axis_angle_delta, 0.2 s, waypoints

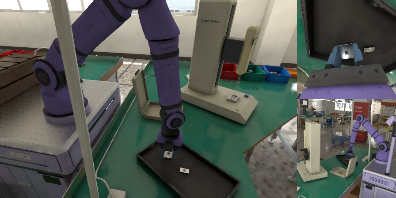R 700 -118 55, 0 0 -100, 100 -4 0, 34. Camera 719 -629 614, -17 84 -51, 98 20 0

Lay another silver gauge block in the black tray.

position: 0.0 0.0 -1.4; rotation: -0.15 -0.88 -0.46 0.1; gripper: 0.0
